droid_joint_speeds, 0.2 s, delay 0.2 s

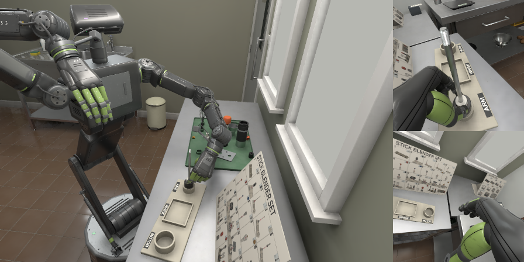R joints 2 137 28 117 119 -62 44, 391 -245 443, 0 0 -100, 100 0 0, 96, tips 15 -12 123, 21 106 124, 4 106 125, -13 107 122, -28 104 102. L joints 68 28 -80 69 114 -59 -26, 500 32 72, -42 -22 -88, -47 88 0, 8, tips 15 -30 124, 16 -62 125, 7 -45 62, -10 -43 56, -22 -41 51. Torso joints 446. Base. Camera 953 -516 721, -53 68 -51, 78 63 3

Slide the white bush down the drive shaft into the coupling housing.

[0.01, 0.00, 0.00, 0.00, 0.00, 0.00, 0.00, 0.00, 0.000, 0.000, 0.000, 0.000, 0.000, 0.000, 0.000, 0.000, 0.000, 0.000, 0.000, 0.000, 0.000, 0.000, 0.000, 0.00, 0.00, 0.00, 0.00, 0.00, 0.00, 0.01, 0.91, -0.005, 0.030, 0.005, -0.005, -0.031, 0.006, 0.000, 0.000, 0.000, 0.000, 0.000, 0.000, 0.000, 0.000, 0.000, 0.000, 0.000, 0.000, 0.00]
